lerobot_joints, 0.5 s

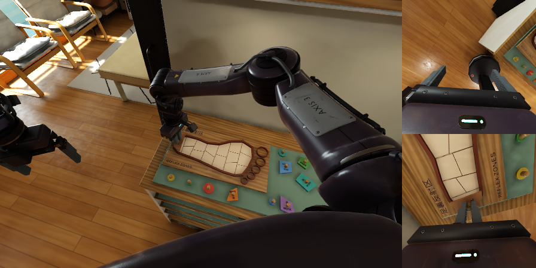R joints 86 8 -113 63 -68 6 104, 550 -45 60, 0 -1 -100, -68 73 0, 11. L joints 136 55 -135 115 -75 20 143, 435 290 255, 0 0 -100, 0 -100 0, 110. Torso joints 798. Base. Camera 127 -18 679, 55 -17 -81, -29 -96 0
{"right_j1.pos": 86.3, "right_j2.pos": 7.7, "right_j3.pos": -112.5, "right_j4.pos": 63.3, "right_j5.pos": -67.6, "right_j6.pos": 6.4, "right_j7.pos": 104.5, "right_grip.pos": 10, "left_j1.pos": 136.0, "left_j2.pos": 55.2, "left_j3.pos": -135.3, "left_j4.pos": 115.2, "left_j5.pos": -74.8, "left_j6.pos": 19.5, "left_j7.pos": 142.6, "left_grip.pos": 100, "t1.pos": 798.1, "forward.pos": 0.0, "left.pos": 0.0, "turn_left.pos": 0.0}

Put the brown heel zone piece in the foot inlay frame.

{"right_j1.pos": 85.6, "right_j2.pos": 7.5, "right_j3.pos": -112.6, "right_j4.pos": 62.9, "right_j5.pos": -67.1, "right_j6.pos": 6.0, "right_j7.pos": 104.3, "right_grip.pos": 0, "left_j1.pos": 135.9, "left_j2.pos": 55.2, "left_j3.pos": -135.3, "left_j4.pos": 115.1, "left_j5.pos": -74.8, "left_j6.pos": 19.6, "left_j7.pos": 142.5, "left_grip.pos": 100, "t1.pos": 798.2, "forward.pos": -0.2, "left.pos": 0.1, "turn_left.pos": 0.0}
